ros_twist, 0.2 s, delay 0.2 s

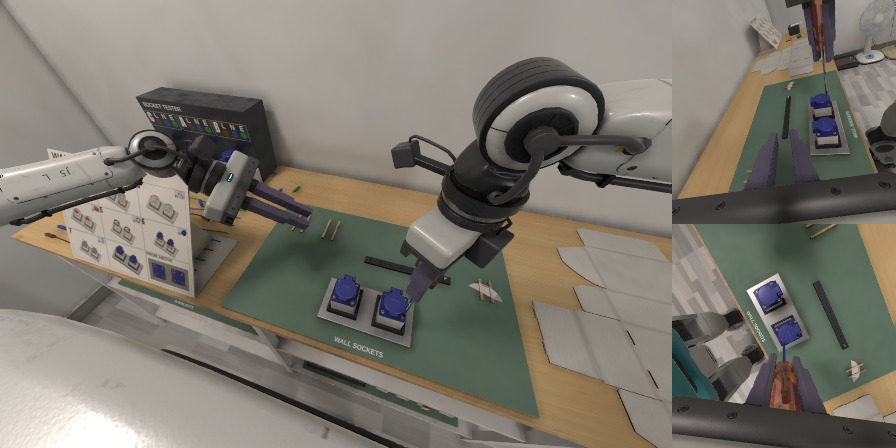R 345 -53 221, 0 0 -100, 82 -58 0, 25. L 430 187 216, 26 -79 -55, -96 -18 -19, 20. Base. Camera 144 24 546, 64 21 -74, 31 -95 0

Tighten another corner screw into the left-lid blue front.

right_twist: {linear: {x: -0.002, y: 0.000, z: -0.001}, angular: {x: 0.02, y: 0.04, z: -2.26}}
right_gripper: {position: 0.000}
left_twist: {linear: {x: 0.000, y: 0.000, z: 0.000}, angular: {x: 0.00, y: 0.00, z: 0.00}}
left_gripper: {position: 0.020}
cmd_vel: {linear: {x: 0.000, y: 0.000}, angular: {z: 0.00}}
